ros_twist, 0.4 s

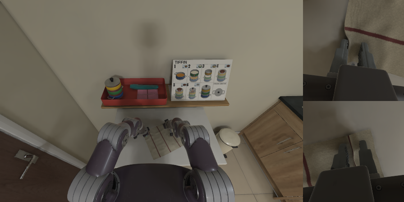R 598 -148 27, 53 4 -85, 37 -91 19, 22. L 509 51 26, 33 -10 -94, -86 -44 -25, 22. Base. Head 0 48. Camera 23 0 1010, 67 0 -74, 0 -100 0

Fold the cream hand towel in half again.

right_twist: {linear: {x: -0.020, y: 0.000, z: 0.065}, angular: {x: 0.10, y: 0.06, z: -0.12}}
right_gripper: {position: 0.023}
left_twist: {linear: {x: 0.048, y: 0.025, z: -0.009}, angular: {x: 0.05, y: 0.04, z: 0.01}}
left_gripper: {position: 0.023}
cmd_vel: {linear: {x: 0.000, y: 0.000}, angular: {z: 0.000}}
head: {pan: 0.00, tilt: 0.00}
